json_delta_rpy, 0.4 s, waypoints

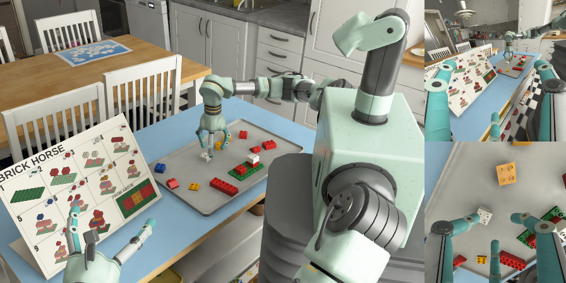R 420 -456 882, -1 0 -100, -91 42 1, 63, tips 0 -39 147, 34 20 147, -34 19 147. L 487 232 1116, 11 -98 -14, -91 -16 38, 142, tips 0 82 147, 71 -41 147, -71 -41 147. Base. Camera 203 729 1676, 15 -83 -54, -98 -19 1

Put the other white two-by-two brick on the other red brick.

{"right": {"position": {"x": 27.4, "y": -4.9, "z": -12.0}, "rotation": {"roll": 0.0, "pitch": -0.3, "yaw": 3.7}, "thumb": {"thumb_x": 0.0, "thumb_y": -0.1, "thumb_z": 0.0}, "index": {"index_x": 0.1, "index_y": 0.0, "index_z": -0.1}, "middle": {"middle_x": -0.3, "middle_y": 0.1, "middle_z": 0.1}}, "left": {"position": {"x": -0.9, "y": 0.4, "z": 0.4}, "rotation": {"roll": 0.0, "pitch": -0.1, "yaw": 0.0}}, "base": {"forward": -0.1, "left": -0.1, "turn_left": 0.0}}
